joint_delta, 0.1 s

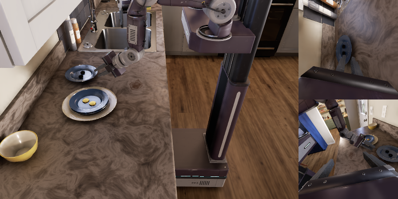R joints 17 50 99 57 77 33, 418 -74 230, -9 88 -47, 100 7 -7, 110. L joints 6 71 105 148 52 -87, 585 131 58, 74 -34 -57, -52 24 -82, 20. Torso joints 839. Camera 317 1109 665, 1 -78 -62, -100 -2 0

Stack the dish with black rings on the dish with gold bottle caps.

L503517493501525494500
